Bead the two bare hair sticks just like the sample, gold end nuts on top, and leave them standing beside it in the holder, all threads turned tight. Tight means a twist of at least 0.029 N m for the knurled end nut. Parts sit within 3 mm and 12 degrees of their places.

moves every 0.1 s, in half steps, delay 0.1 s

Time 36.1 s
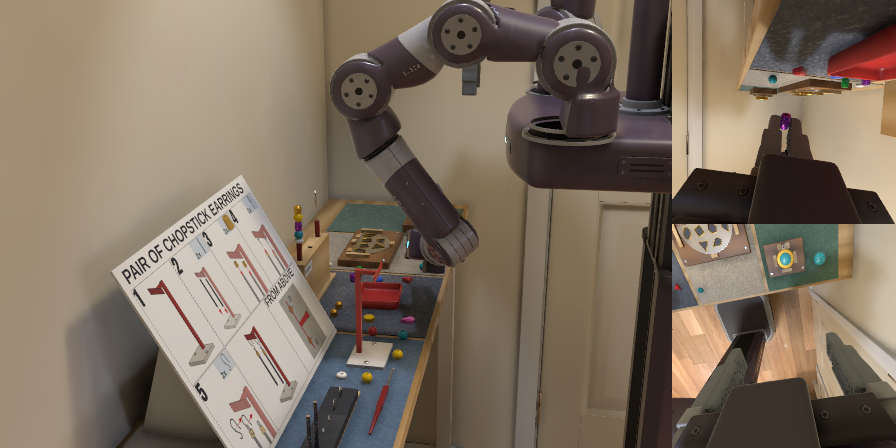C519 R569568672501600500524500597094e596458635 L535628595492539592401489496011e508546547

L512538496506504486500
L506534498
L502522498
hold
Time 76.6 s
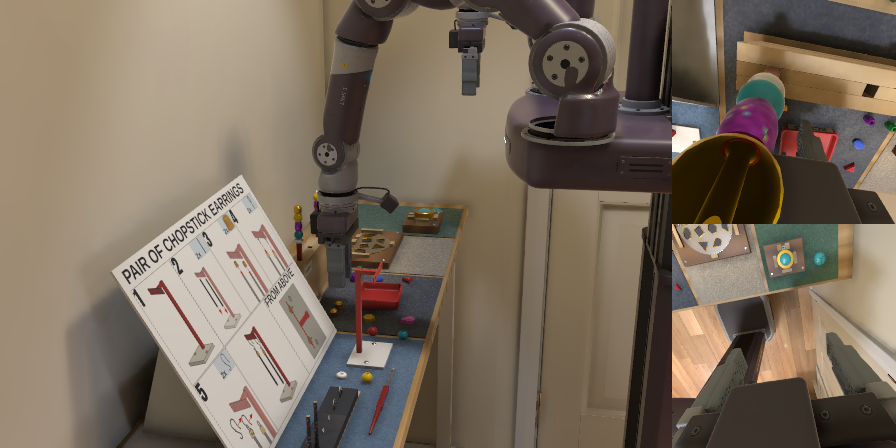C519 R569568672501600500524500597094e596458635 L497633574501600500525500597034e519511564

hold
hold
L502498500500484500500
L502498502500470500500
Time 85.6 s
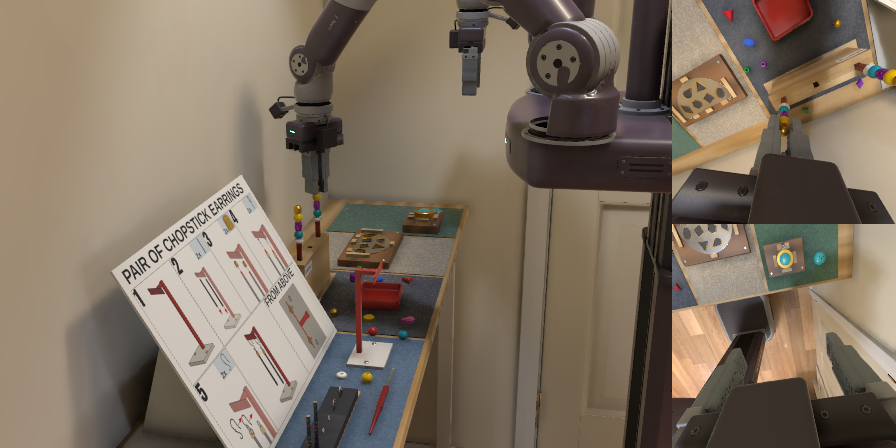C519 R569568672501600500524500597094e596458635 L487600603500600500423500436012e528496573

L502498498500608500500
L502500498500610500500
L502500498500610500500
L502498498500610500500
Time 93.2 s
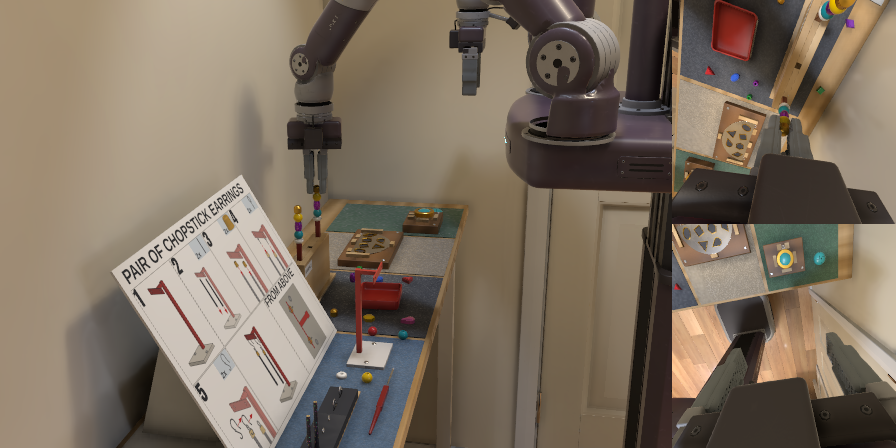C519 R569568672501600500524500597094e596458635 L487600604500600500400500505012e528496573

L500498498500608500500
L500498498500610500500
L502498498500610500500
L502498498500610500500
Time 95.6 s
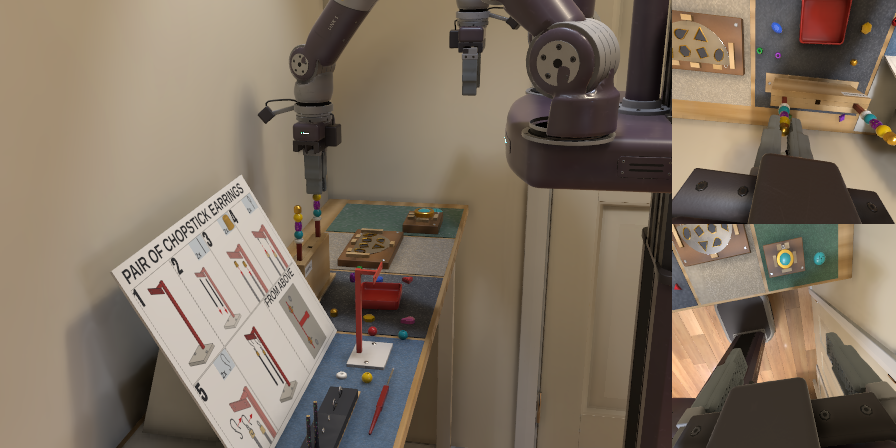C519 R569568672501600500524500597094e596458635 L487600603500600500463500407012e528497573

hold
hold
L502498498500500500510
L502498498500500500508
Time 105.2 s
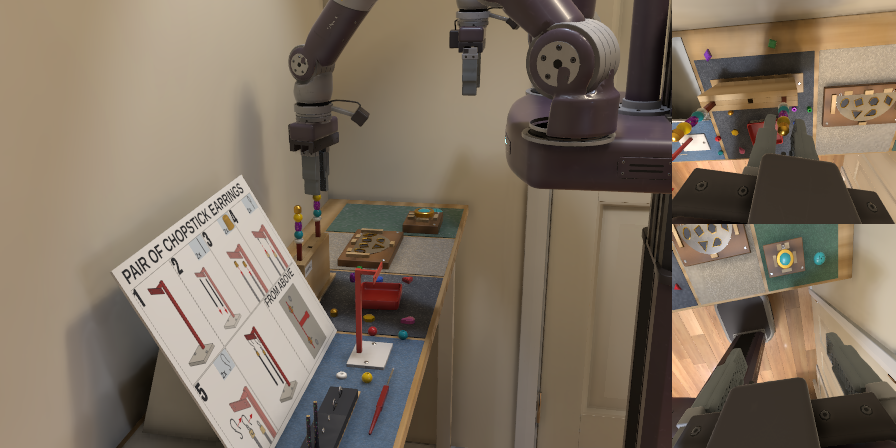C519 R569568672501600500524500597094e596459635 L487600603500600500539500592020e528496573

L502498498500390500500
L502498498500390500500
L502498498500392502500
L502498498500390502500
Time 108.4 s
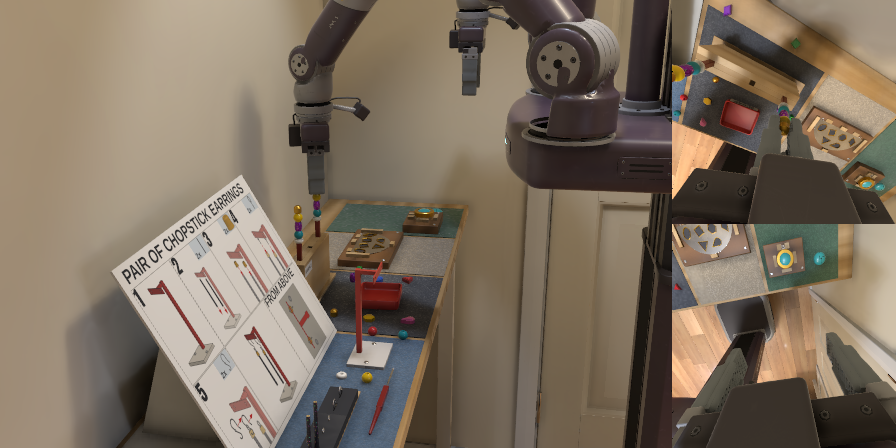C519 R569568672501600500524500597094e596459635 L487600603501600500504500600012e528496573

L502498498500610502500
L502498498500608500500
L500498498500608500500
L500498498500610500500
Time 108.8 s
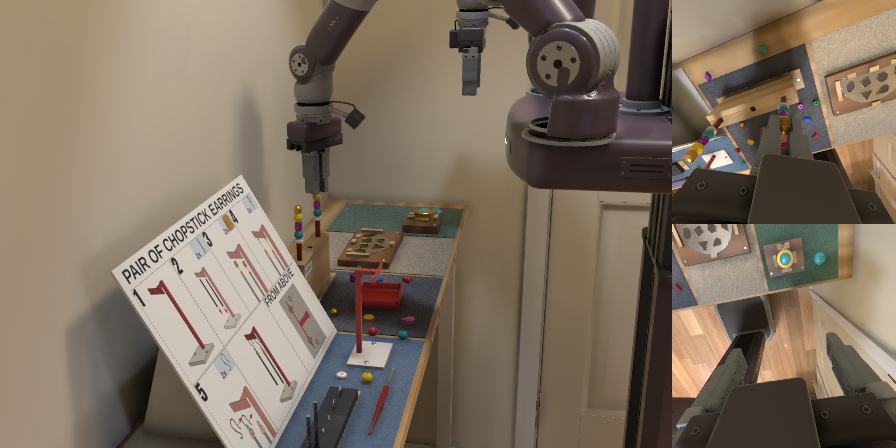C519 R569568672501600500524500597094e596459635 L487600603501600500577500564012e528496573

L502498498500610502500
L502498498500610502500
L502498498500610500500
L502498498500610500500
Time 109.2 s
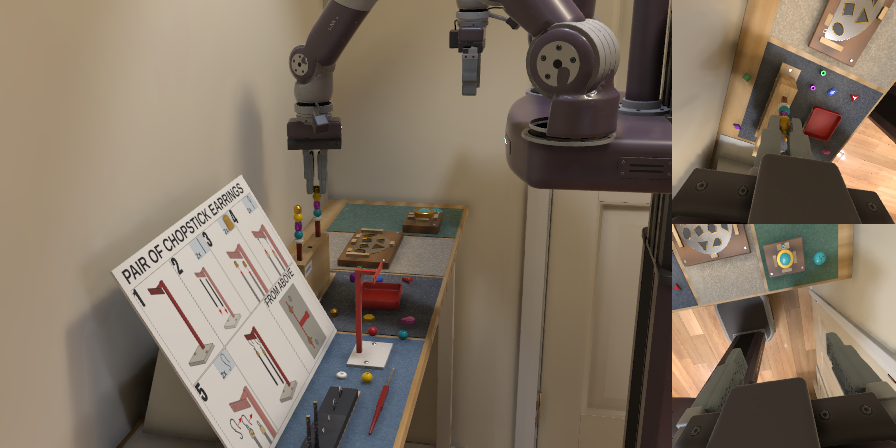C519 R569568672501600500524500597094e596459635 L487600603500600499599500486012e528496573

L502498498502610500500
L502498498502610500500
L502498498500610500500
L502498498500610500500
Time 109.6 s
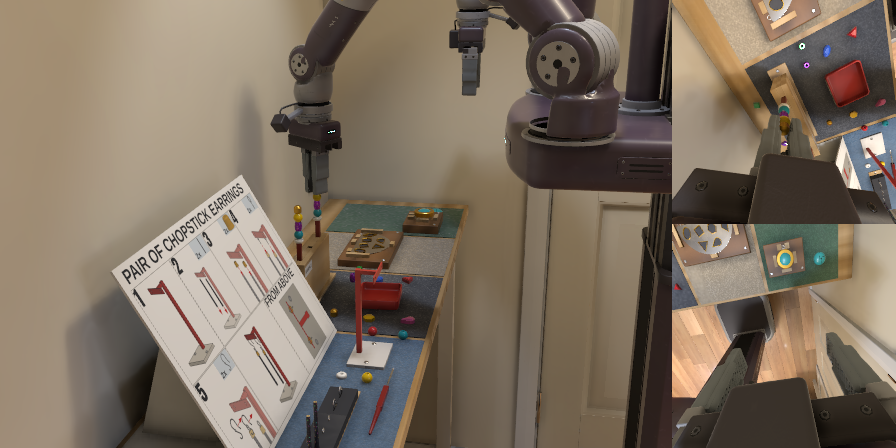C519 R569568672501600500524500597094e596459635 L487600603500600500556500417012e528496573

L502498498500610500500
L502498498502610500500
L502498498502602500500
L502498498500562500500
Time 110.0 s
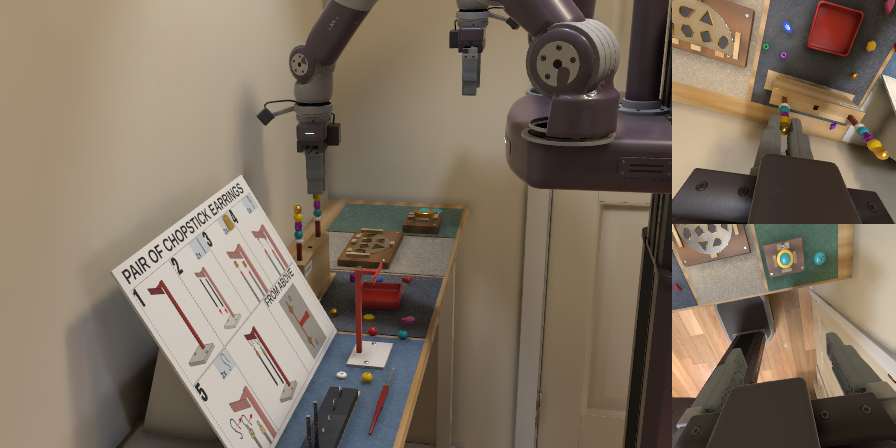C519 R569568672501600500524500597094e596459635 L487600603500600500477500403012e528496573

L502498498500522500500
hold
hold
L502498498500500500510
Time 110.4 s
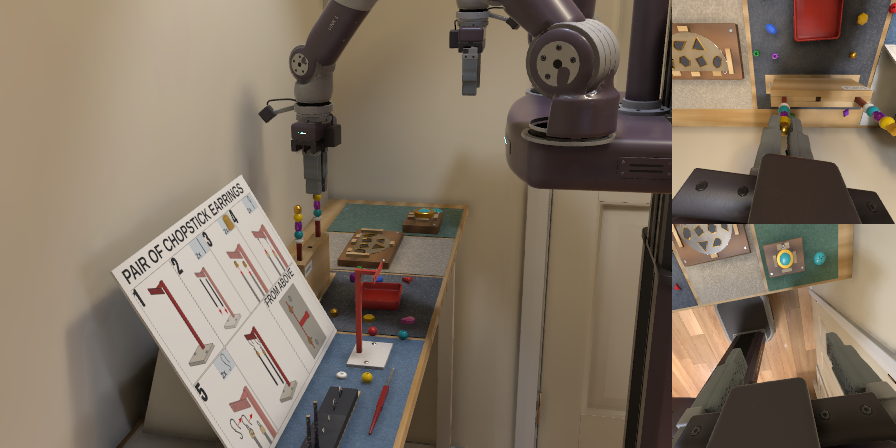C519 R569568672501600500524500597094e596459635 L487600603500600500459500409012e528496573

L502498498500500500508
hold
hold
L502498498500492500500
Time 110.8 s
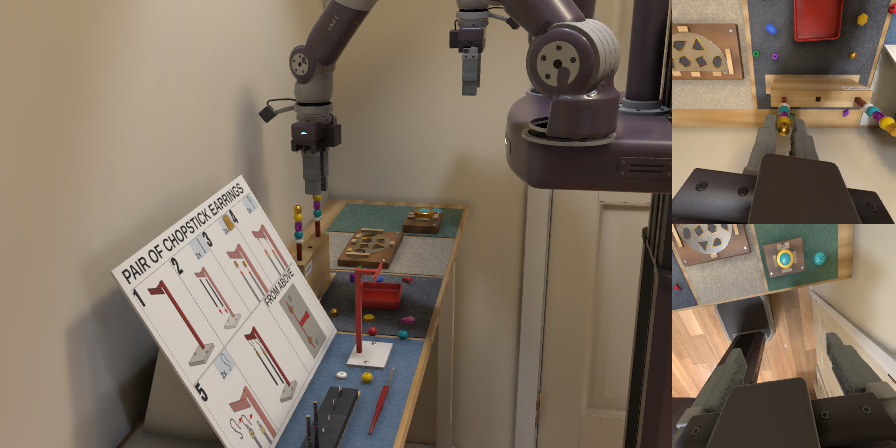C519 R569568672501600500524500597094e596459635 L487600603500600500459500409020e528496573

L502498498500454500500
L500498498500412500500
L500498498500394500500
L502498498500390500500
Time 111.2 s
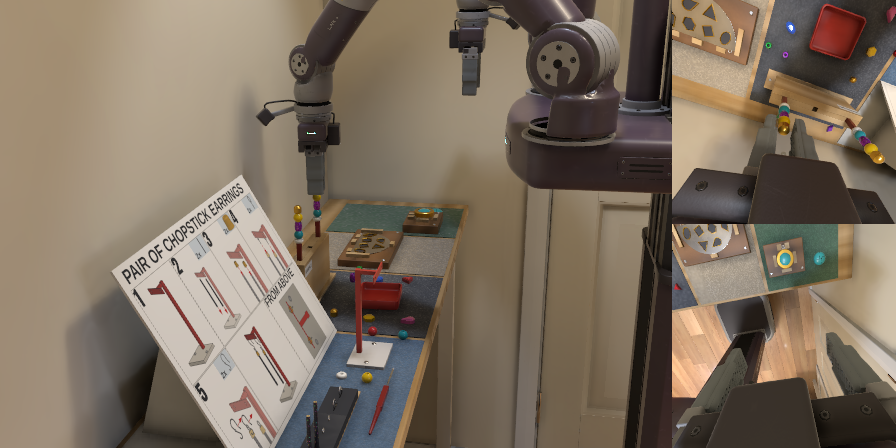C519 R569568672501600500524500597094e596459635 L487600603500600500503500400020e528497573

L502498498500390500500
L502498498500390500500
L502500498500390500500
L502500498500390500500
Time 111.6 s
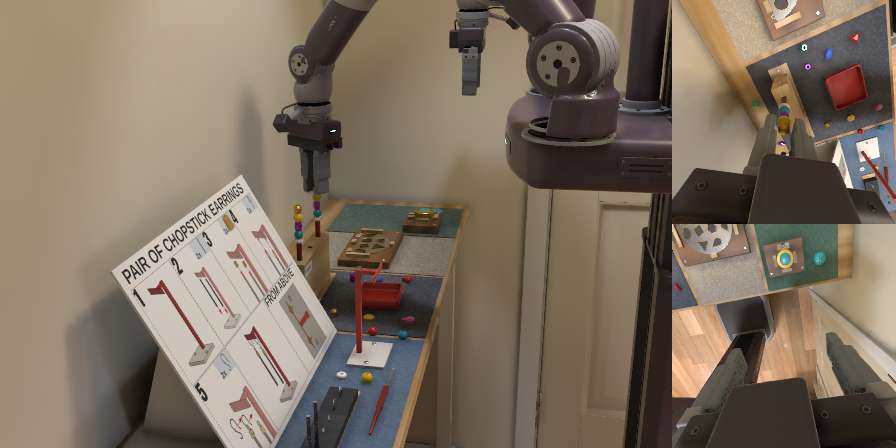C519 R569568672501600500524500597094e596459635 L487600603500600500576500435020e528497573

L502498498500390500500
L502498498500390500500
L502498498500390500500
L502498498500390500500
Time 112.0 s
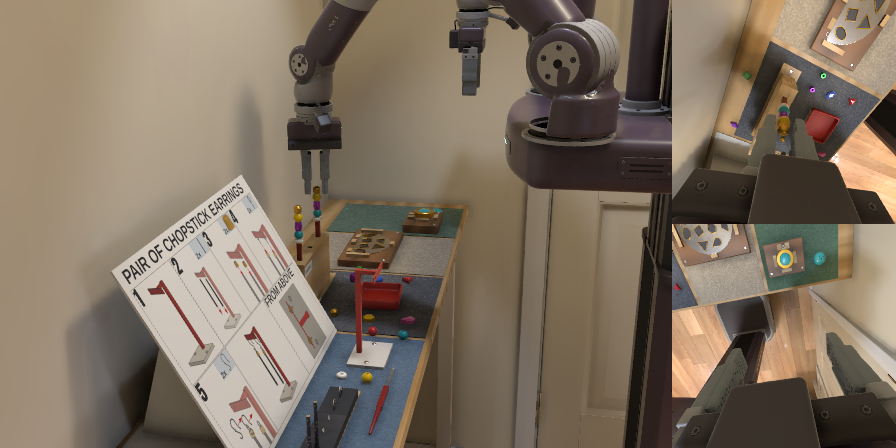C519 R569568672501600500524500597094e596459635 L487600603500600500599500513020e528497573

L502498498500390500500
L502498498500390500500
L502498498500390500500
L500498498500392500500
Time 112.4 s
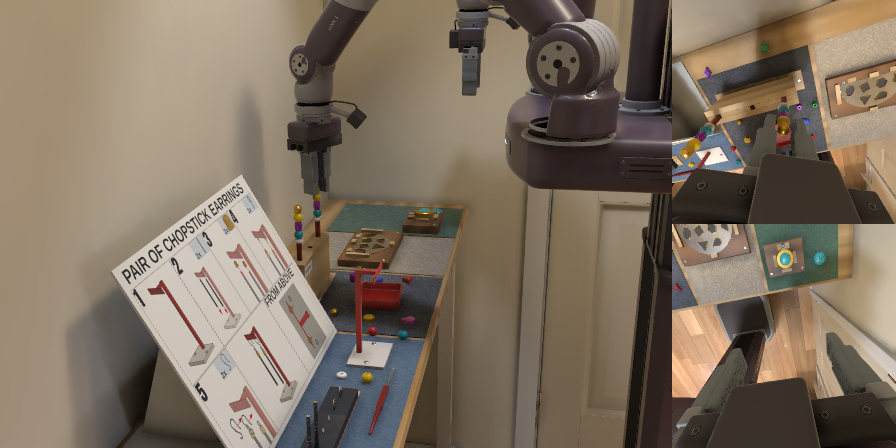C519 R569568672501600500524500597094e596459635 L487600603500600500557500582020e528497573

L500498498500392500500
L502498498500390500500
L502498498502390500500
L502498498502390500500
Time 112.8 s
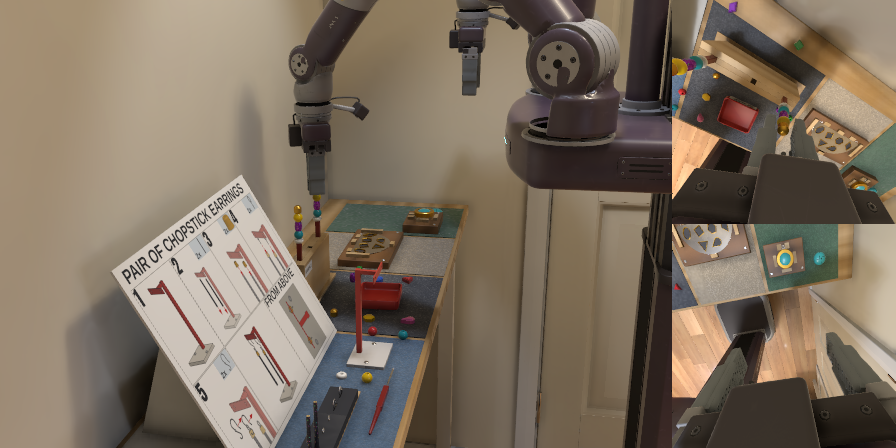C519 R569568672501600500524500597094e596459635 L487600603500600500477500597020e528497573

L502498498500390500500
L502498498500392500500
L502498498500390500500
L502498498500390500500
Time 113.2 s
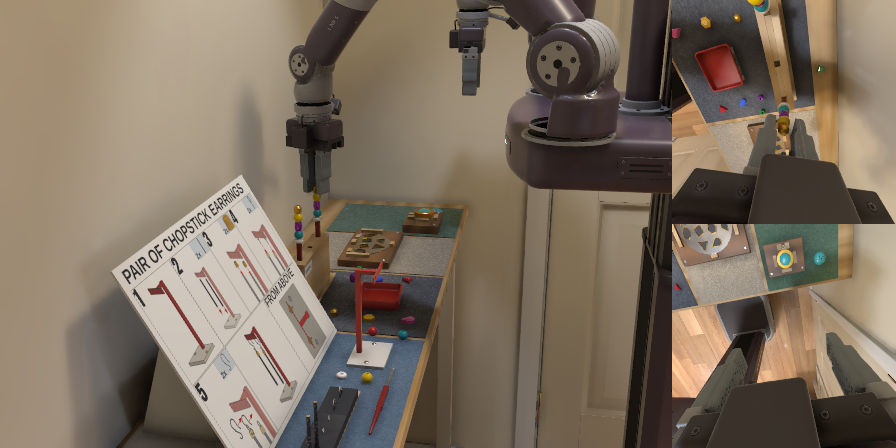C519 R569568672501600500524500597094e596459635 L487600603500600500413500549020e528497573

L500498498500392500500e498496504
Re500498502 L500498498500390502500
L502500498500390502500
L504500498500398500500
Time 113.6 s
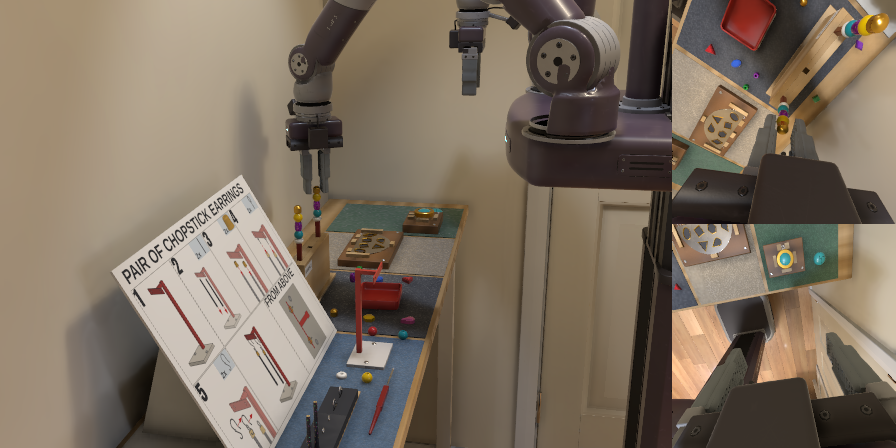C519 R569569672501600499524500597094e596458635 L487600603500600500405500468020e528496573

L502496498500436500500
L502498498500478500500
hold
L502498498500502500480
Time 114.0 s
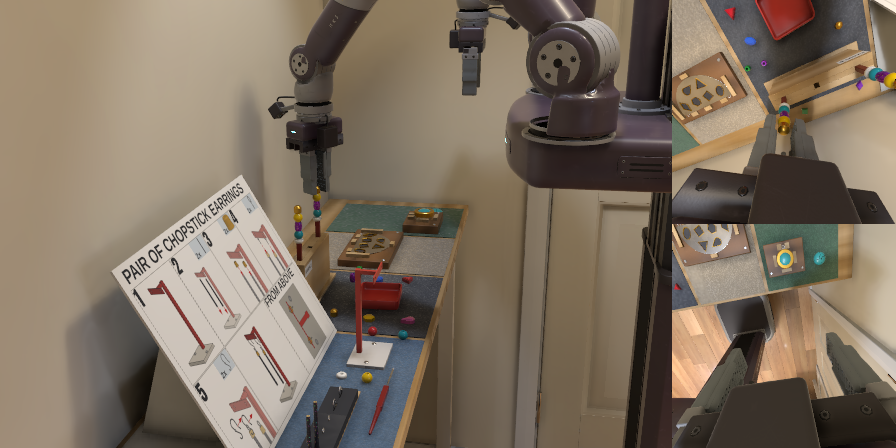C519 R569568672501600500524500597094e596458635 L487600603500600500425500434020e528496573

hold
L502498498
hold
L502498498500506500500
L500498498500542500500
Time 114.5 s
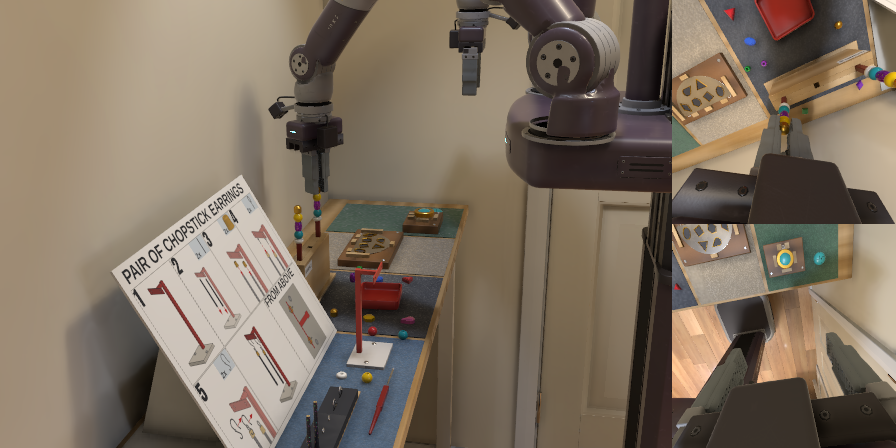C519 R569568672501600500524500597094e596458635 L487600603500600500424500435012e528496573

L500498498500582500500
L502498498500598500500
L502498498502600500500
L502498498502602500500
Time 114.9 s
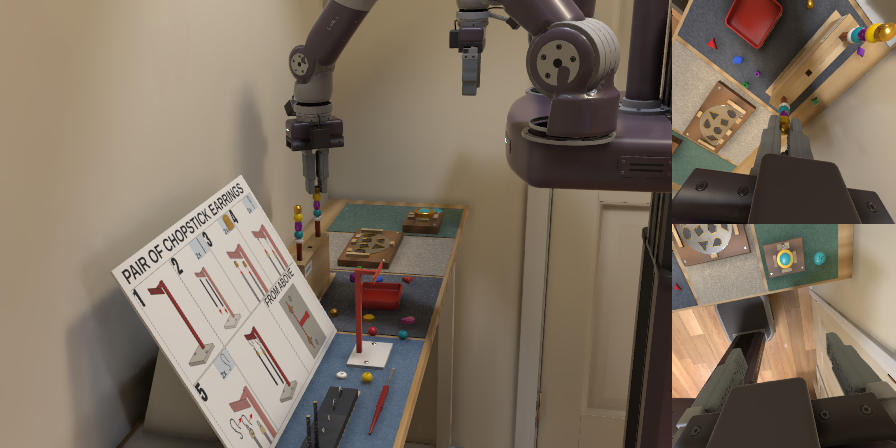C519 R569568672501600500524500597094e596458635 L487600603500600500402500480012e528496573

L502498498500600500500
L502498498500602500500
L502498498500602500500
L502498498500602500500
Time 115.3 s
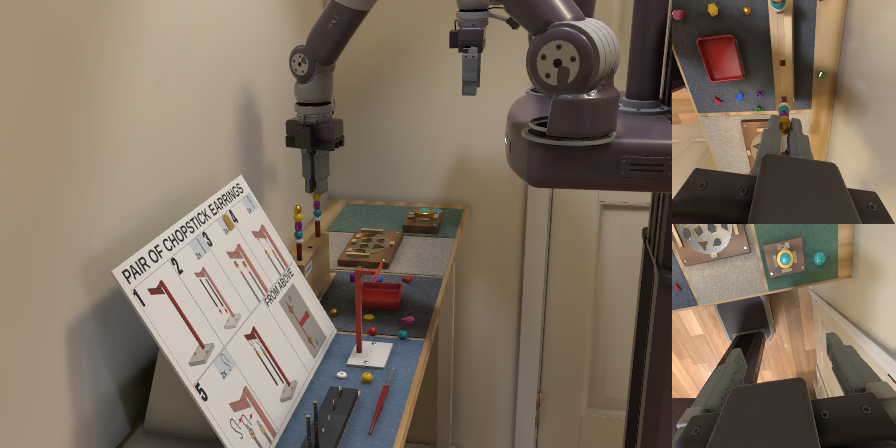C519 R569568672501600500524500597094e596458635 L487600603500600500416500554012e528496573

L502498498500602500500
L500498498500600500500
L500498498500602500500
L502498498500602500500
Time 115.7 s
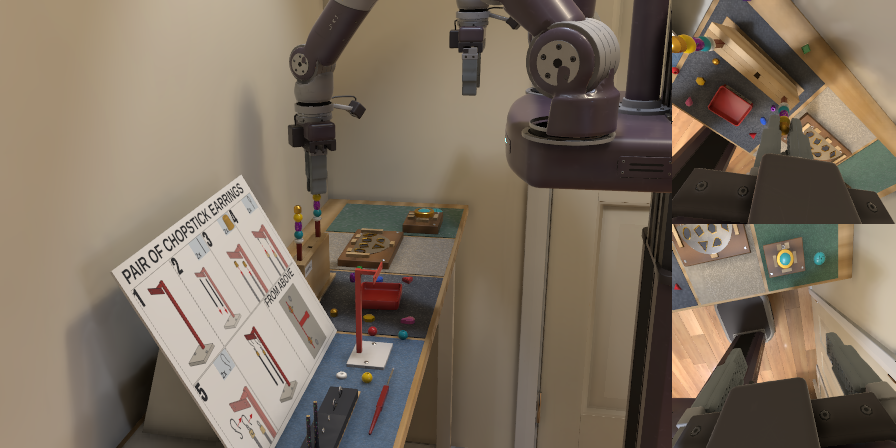C519 R569568672501600500524500597094e596458635 L487600603500600500477500597012e528496573

L502498498500602500500
L502498498500600500500
L502498498500600500500
L502498498500602500500
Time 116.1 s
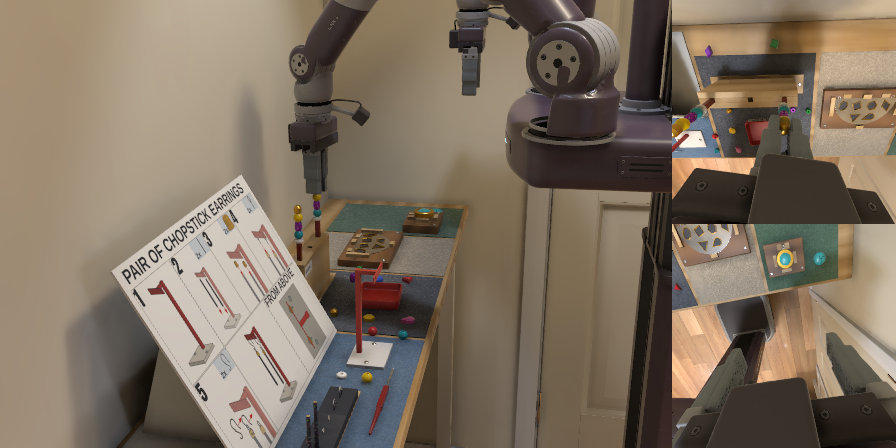C519 R569568672501600500524500597094e596458635 L487600603500600500552500586012e528496573

L502498498500602500500
L502498498500602500500
L502498498500602500500
L500498498500602500500
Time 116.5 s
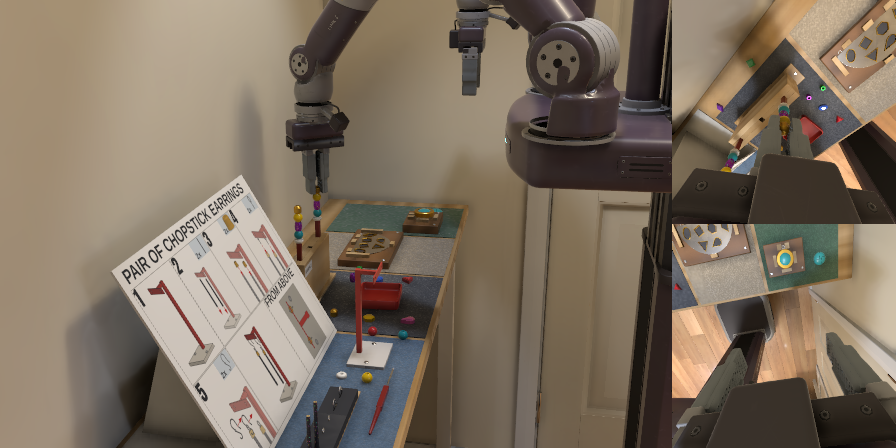C519 R569568672501600500524500597094e596458635 L487600603500600500597500525012e528496573

L500498498500602500500
L502498498502602500500
L502498498502602500500
L502498498500602500500
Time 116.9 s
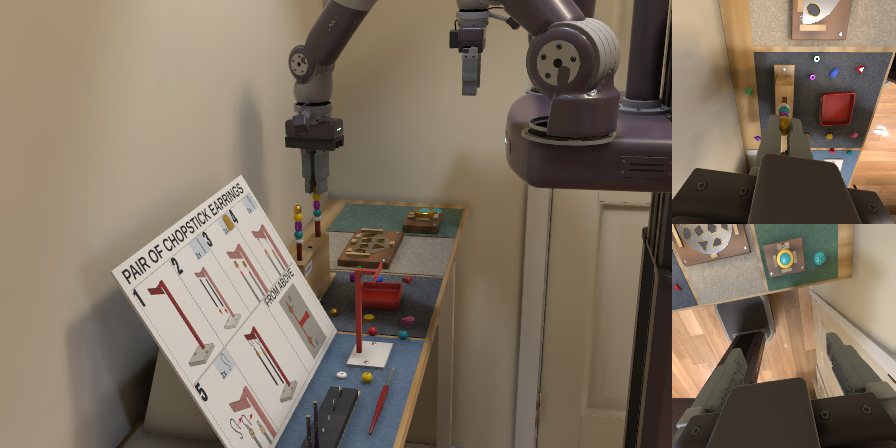C519 R569568672501600500524500597094e596458635 L487600603500600500591500459012e528496573

L502498498500596502500
L502498498500560502500
L502498498500522500500
hold
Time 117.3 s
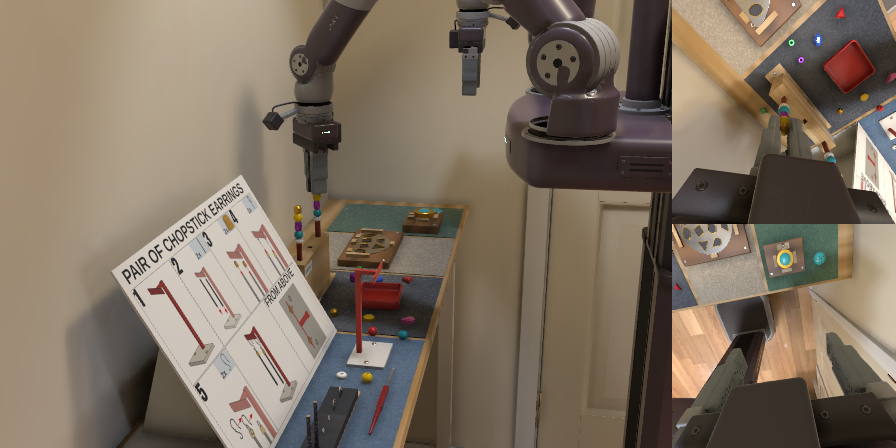C519 R569568672501600500524500597094e596458635 L487600603500600500540500409012e528496573

hold
L500498498500500500510
hold
hold
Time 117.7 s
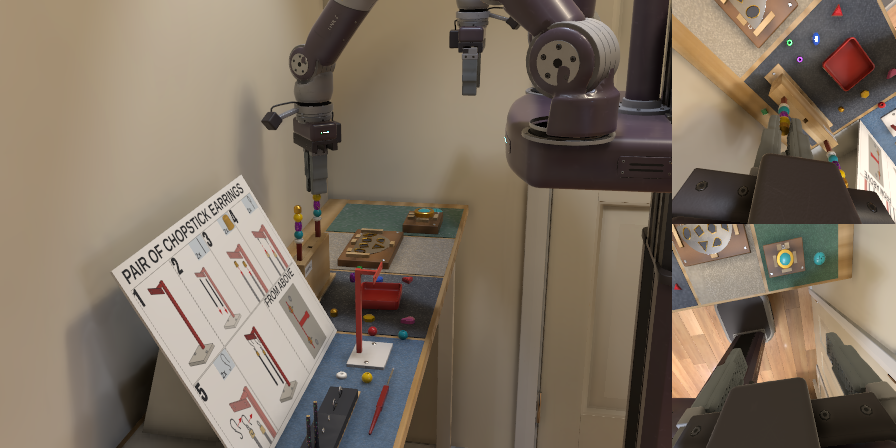C519 R569568672501600500524500597094e596458635 L487600603500600500539500408019e528496573

hold
L502498498500494500500
L502498498500456500500
L502496498500416500500
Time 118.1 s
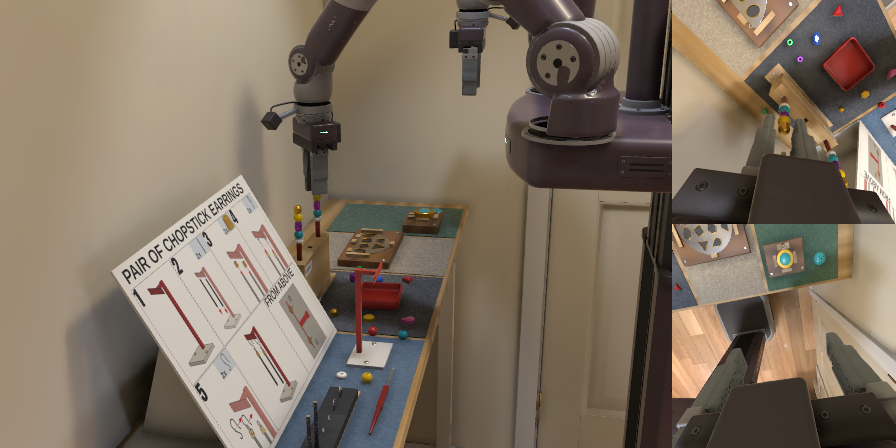C519 R569568672501600500524500597094e596458635 L487600603500600499541499409022e528497573

L502496498500400500500
L502496498500396500500
L502496498500396500500
L502496498500396500500
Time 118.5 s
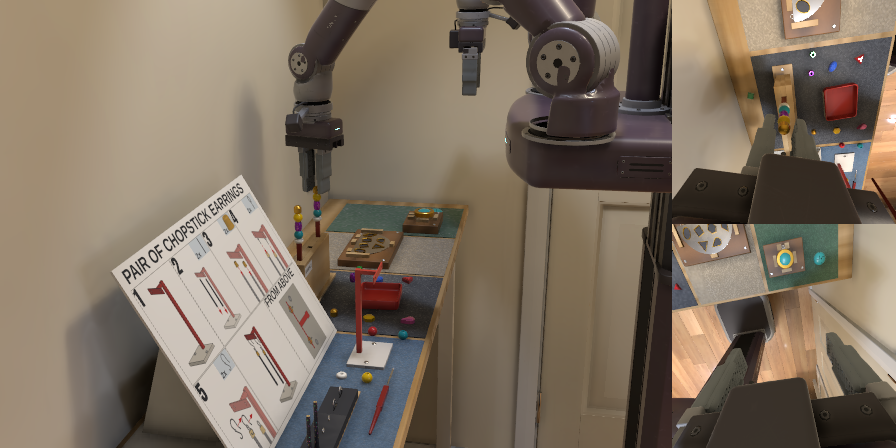C519 R569568672501600500524500597094e596458635 L487599604500600500590499456022e528496573

L502496498500396500500
L502496498500404500500
L502496498500438500500
hold
